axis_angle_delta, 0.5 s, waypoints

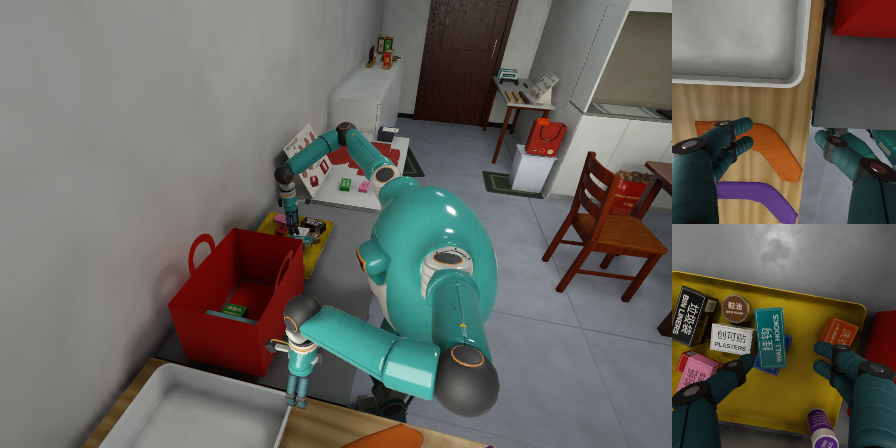R 359 -418 152, -15 2 -99, 18 98 -1, 64, tips 0 -41 146, 12 40 147, -12 40 147. L 385 322 231, 0 0 -100, -40 -92 0, 68, tips 0 43 146, 12 -42 147, -12 -42 147. Base. Camera 410 779 986, -15 -81 -57, -99 16 3

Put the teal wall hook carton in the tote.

right position: -1.6 -2.2 -6.2; rotation: 0.13 0.46 0.88 2.3; thumb: 0.0 0.0 0.0; index: 0.0 0.1 0.0; middle: 0.0 0.1 0.0
left position: 0.0 0.0 0.0; gripper: 6.8; thumb: 0.0 0.1 0.0; index: 0.0 0.0 0.0
base: 0.0 0.0 0.0
